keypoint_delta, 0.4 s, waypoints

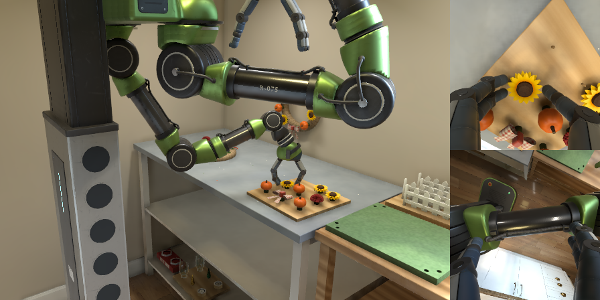R 86 21 807, -1 100 1, 90 1 -44, 126, tips 0 -75 146, 12 74 147, -12 74 147. L 236 532 1334, 0 100 0, 96 0 -26, 51, tips 0 35 146, 12 -34 147, -12 -33 147. Base. Camera 1371, 0 30 96, 100 -1 0

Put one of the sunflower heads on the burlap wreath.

R500500500 L491446510494500501506500498t500496500i500503500m500502500 B500500500
